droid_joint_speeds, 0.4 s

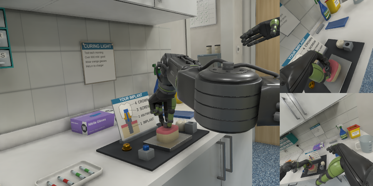R joints 78 45 -22 107 -96 82 -96, 479 -145 357, 9 89 -45, 99 -11 -2, 96, tips 15 -12 123, 21 106 124, 4 106 125, -13 107 122, -28 104 102. L joints 93 51 -83 86 82 -63 15, 596 247 78, -1 0 -100, -93 37 1, 18, tips 14 -31 124, 24 -64 125, 7 -66 125, -10 -41 59, -21 -41 54. Torso joints 356. Camera 77 753 292, 79 -60 -14, -61 -79 -7

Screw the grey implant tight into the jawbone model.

[0.00, 0.00, 0.00, 0.00, 0.00, 0.00, 0.00, 0.00, 0.000, 0.000, 0.000, 0.000, 0.000, 0.000, 0.000, 0.000, 0.000, 0.000, 0.000, 0.000, 0.000, 0.000, 0.000, -0.18, -0.19, 0.32, -0.68, 0.89, -0.29, -1.95, 0.96, 0.000, 0.000, 0.000, 0.000, 0.000, 0.000, 0.000, 0.000, 0.000, 0.000, -0.001, -0.003, 0.000, 0.002, -0.003, 0.000]
